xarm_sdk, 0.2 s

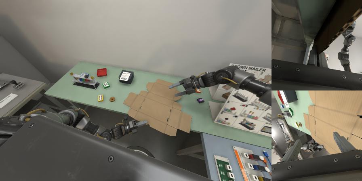R 581 -115 161, -13 75 -65, 9 -64 -76, 90. L 363 23 11, 58 -82 3, 1 4 100, 3. Base. Camera 123 22 662, 60 19 -78, 30 -95 0
right.set_servo_cartesian([580.5, -114.8, 160.7, -130.6, 1.0, 9.0])
right.set_gripper_position(699)
left.set_servo_cartesian([363.1, 22.9, 10.5, 88.5, 1.8, 35.1])
left.set_gripper_position(21)
base.move(0.0, 0.0, 0.0)

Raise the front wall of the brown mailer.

right.set_servo_cartesian([600.6, -139.5, 159.1, -116.8, 6.1, 5.3])
left.set_servo_cartesian([361.3, 55.8, 30.6, 84.8, 5.1, 34.9])
left.set_gripper_position(3)
